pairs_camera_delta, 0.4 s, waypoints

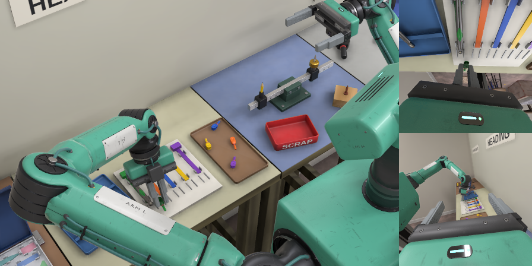R 254 -239 1495, -86 41 -29, -50 -61 62, 110. L -93 158 1484, 22 85 47, 88 -38 28, 12. Camera 2043, 0 -68 -73

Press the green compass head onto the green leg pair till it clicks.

R: position x=+1 y=+0 z=+0 rotation rx=+0.1 ry=+0.0 rz=+0.0 | L: position x=-10 y=+11 z=+1 rotation rx=-3.8 ry=-6.7 rz=-4.4 grip=-12
